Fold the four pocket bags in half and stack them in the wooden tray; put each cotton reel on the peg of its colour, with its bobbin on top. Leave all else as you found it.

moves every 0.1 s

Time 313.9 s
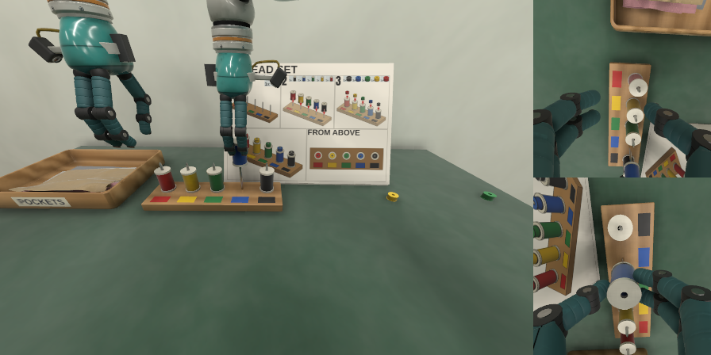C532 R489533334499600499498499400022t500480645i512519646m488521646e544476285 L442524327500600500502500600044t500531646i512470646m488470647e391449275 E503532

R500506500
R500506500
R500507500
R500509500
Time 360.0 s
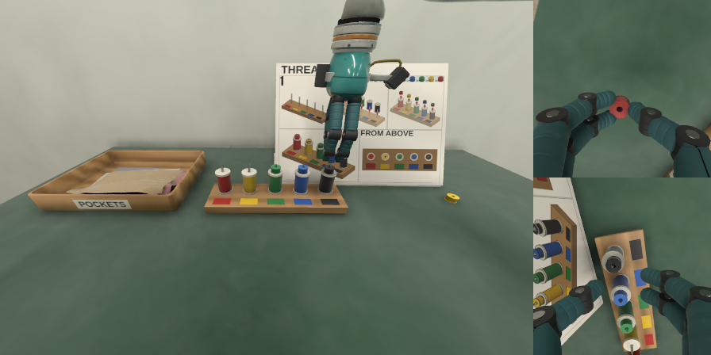C532 R533534327500600499485499401037t500472646i512527647m488527646e587481278 L398541272499600500462500593011t500514645i512486647m488487647e362445216 E503532

R531500498500506500500t500499500m500501500 L543491527500506499500
R532500497500506500500m500501500 L543491528500506500500
R532500498501506500500 L543491528500507500500e512502547
R533502498501506500500 L542491529500507499500
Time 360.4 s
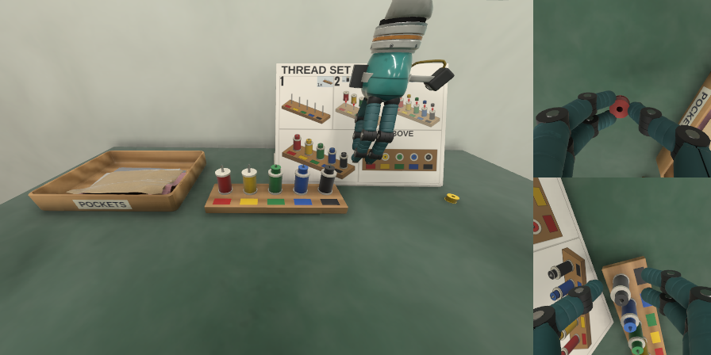C532 R547534326500600500476500403039t500472646i512527647m488527646e597481273 L416537284500600500472500596011t500514645i512486647m488487647e366448236 E503532

R533503499500507500500 L540493530500506499500
R534507499499508500500t500499500i500501500m500501500 L539496530500506500500
R536507501500509500500 L538496531501507500500
R537508501500510499500 L538497532501507500500
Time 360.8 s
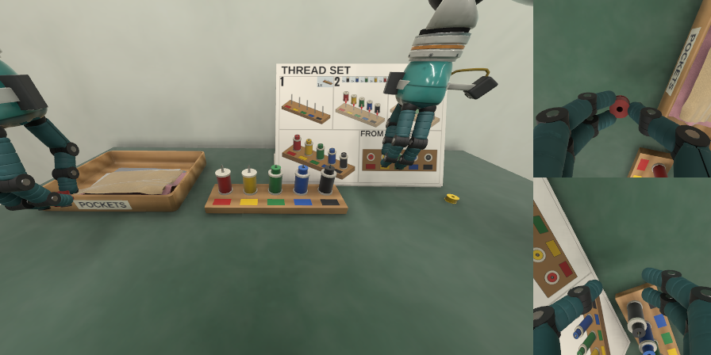C532 R562536326500600500464500407040t500471646i512528647m488528646e606482267 L432535298500600500481500598011t500514645i512486647m488487647e375449255 E503532

R537508500500510500500 L538498532500507500500e531502539
R537509500500510500500 L537498532500507500500
R537509501500509500500 L537497533500507499500
R536509501500509500500 L537497532501507499500
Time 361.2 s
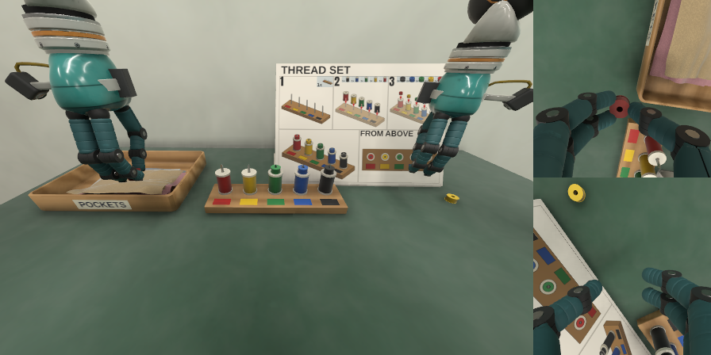C532 R578540326500600500452500413040t500471646i512528647m488528646e613482262 L448534312500600500491500600011t500514645i512486647m488487647e388451271 E503532

R537509500500510500500e514497488 L537498532501507500500
R536509501500510500500 L537499530500506500500
R535510502500509500500 L535500528500506500500
R533512502500508500500 L531501524
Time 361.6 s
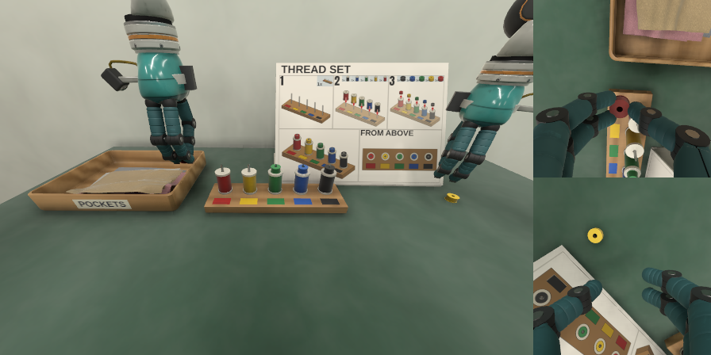C532 R593544327499600500440500420040t500471646i512528647m488528646e618482257 L464534325500600499501501600011t500514645i512486647m488487647e404454282 E503532

R531515502500508499500 L528503519500502499500
R528516502500507499500 L524505514
R523515502500506500500 L519507511
R517512502500504500500 L514507507
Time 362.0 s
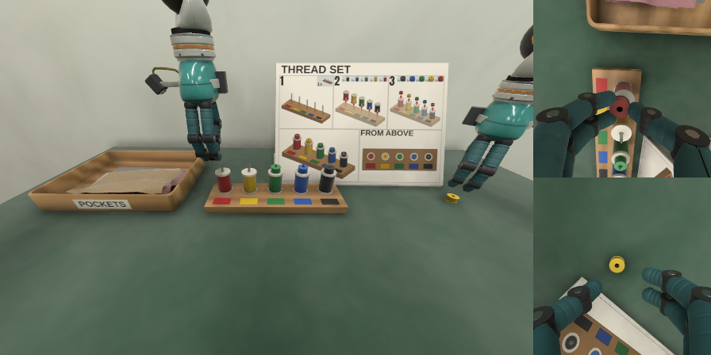C532 R604550327500600499432499427040t500471646i512528647m488528646e619484255 L473536331500600499502501600011t500514645i512486647m488487647e415458287 E503532

R511510501 L510506504
R506507501 L506504502
R502504500 L503503501t500493498i500508497m500507497
R501502500
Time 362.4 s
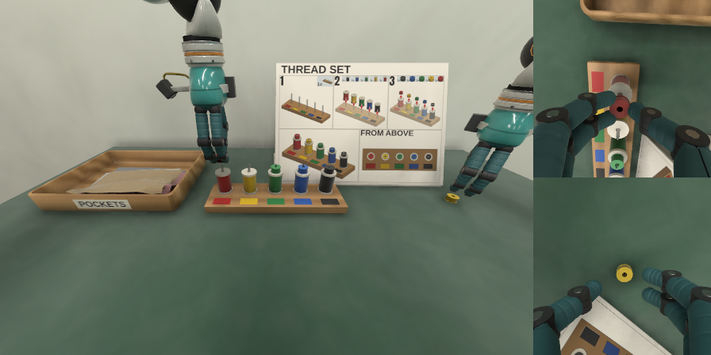C532 R607553327500600500432500427040t500471646i512528647m488528646e619485255 L476537331501600499502501600011t500515645i512486647m488487647e418459288 E503532

hold
hold
hold
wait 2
R499502500 L500500499
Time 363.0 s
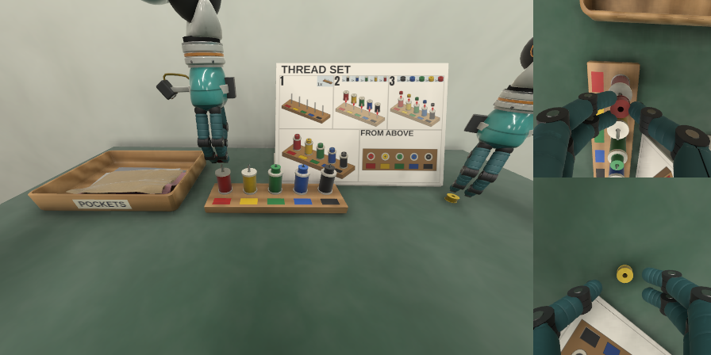C532 R607553327500600500432500427040t500471646i512528647m488528646e619485255 L476538331501600499502501600011t500515646i512486646m488488646e418459288 E503532

R499504500 L500501499
R500506500 L500502499
R500507500t500502500 L500503499
R499507500t500501500i500499500m500499500 L500503500
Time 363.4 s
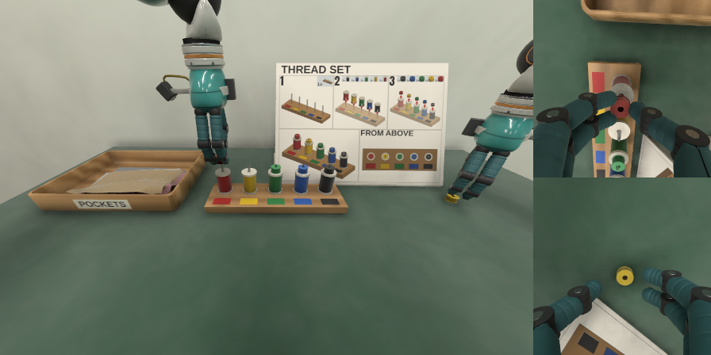C532 R607555327500600500432500427040t500471646i512528647m488528646e618486255 L476538331501600499502501600011t500515646i512486646m488488646e418459288 E503532

R499507500m500500501 L500504500t500491497i500506498
R499507499t500504499i500497500m500497500 L500504500
R500507499t500502500 L500504500
R500506500t500504499 L500504500
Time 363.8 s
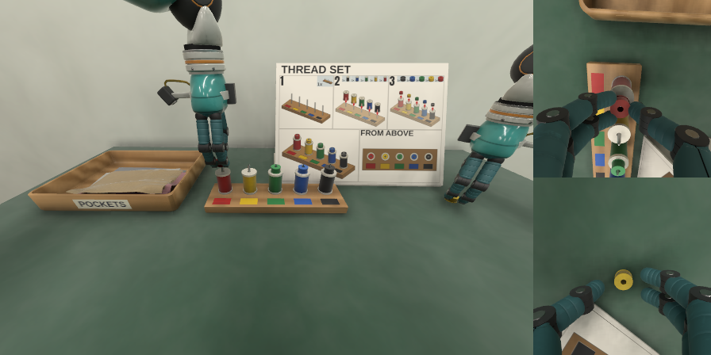C532 R606558327500600500432500427035t500474645i512526647m488526647e618488255 L476540331501600499502501600011t500515646i512486646m488488646e418460288 E503532

R500505500t500501500i500498500m500498500 L500505500
R500504500t500503499i500498499m500497499 L500505500
R500504500t500500501i500499500m500499500 L500505500
R500504500m500499500 L501505500
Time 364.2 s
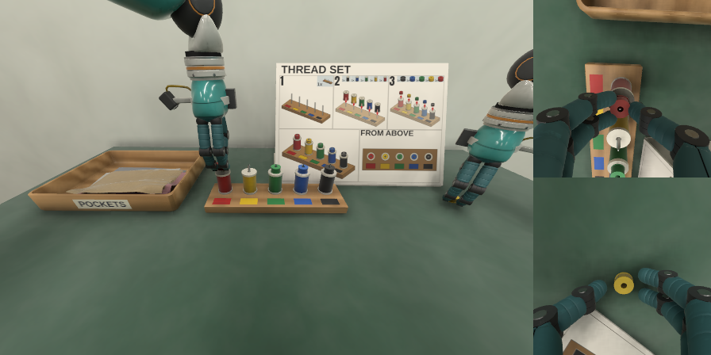C532 R606560327500600500432500427031t500476645i512524646m488524646e617489255 L476542331501600499502501600011t500515646i512486646m488488646e418462288 E503532

R500503500t500499500 L501505500
L500503500
R500501500 L500502500
Rt500504500i500496500m500496500
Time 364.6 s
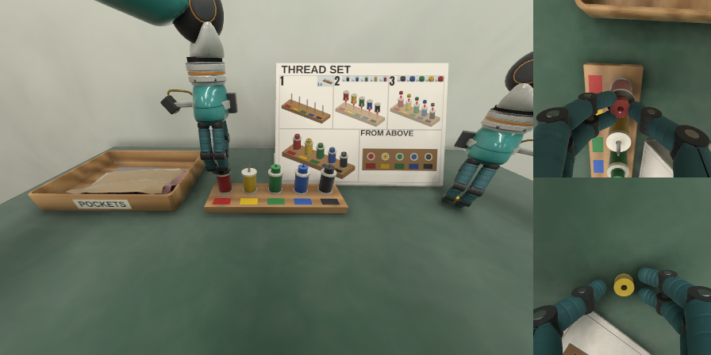C532 R606561327500600500432500427032t500475645i512524646m488524646e617489255 L476543331501600499502501600011t500515646i512486646m488488646e419462288 E503532

Ri500495500m500495500
Rt500504500
Rt500504500i500495500m500495500
Rt500504500i500495500m500495500
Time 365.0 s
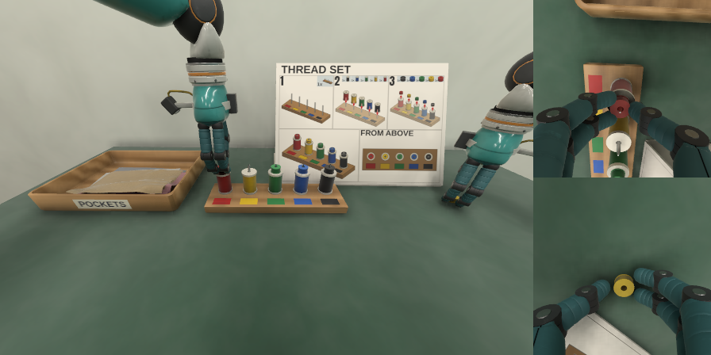C532 R606561327500600500432500427022t500479645i512520646m488519646e617489255 L476544331501600499502501600011t500515646i512486646m488487646e419463288 E503532

Rt500504500i500495500
Rt500504500i500495500m500495500
Rt500504500i500495500m500495500
Rt500504500i500495500m500495500
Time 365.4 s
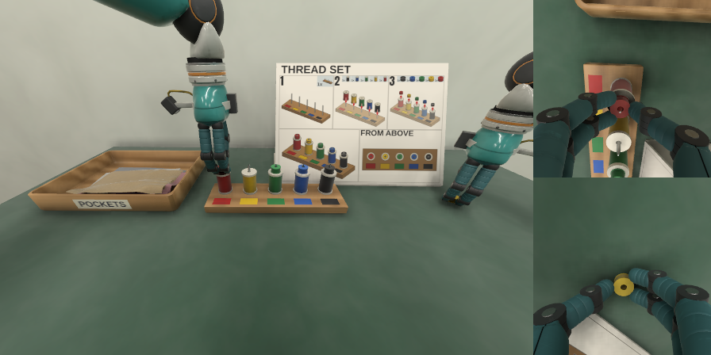C532 R606561327500600500432500427014t500484645i512514647m488514647e617489255 L476544331501600499502501600011t500515646i512486646m488487646e419462288 E503532

Rt500501500i500499500m500499500
Rt500504498i500497498m500497498
Rt500508497i500495498m500495498
Rt500509496i500494497m500494497
